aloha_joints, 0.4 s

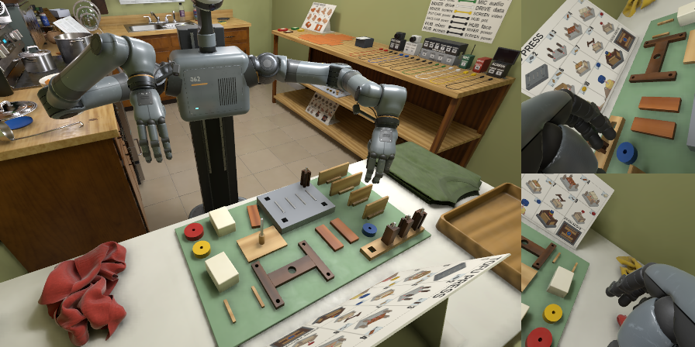R joints 50 77 -15 117 -105 94 -137, 494 -205 308, 0 0 -100, 100 0 0, 96, tips 17 -13 122, 29 106 123, 6 107 125, -18 107 121. L joints 40 79 -30 95 93 -63 -10, 626 370 177, -1 -1 -100, -85 52 0, 50, tips 17 -13 124, 27 -80 125, 6 -80 125, -13 -40 67. Torso joints 619. Camera 1155 -154 672, -76 25 -60, 31 95 0
[0.704, 1.379, -0.519, 1.665, 1.616, -1.091, -0.172, 0.52, 0.017, -0.013, 0.124, 0.027, -0.080, 0.125, 0.006, -0.080, 0.125, -0.013, -0.040, 0.067, 0.878, 1.349, -0.262, 2.036, -1.838, 1.649, -2.387, 1.00, 0.017, -0.013, 0.122, 0.029, 0.106, 0.123, 0.006, 0.107, 0.125, -0.018, 0.107, 0.121, 0.619]

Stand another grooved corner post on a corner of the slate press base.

[0.827, 1.264, -0.621, 1.450, 1.382, -1.073, 0.071, 0.52, 0.017, -0.013, 0.124, 0.026, -0.080, 0.125, 0.006, -0.080, 0.125, -0.013, -0.040, 0.067, 0.878, 1.348, -0.263, 2.036, -1.837, 1.649, -2.388, 1.00, 0.017, -0.013, 0.122, 0.029, 0.106, 0.124, 0.006, 0.107, 0.125, -0.018, 0.107, 0.121, 0.619]
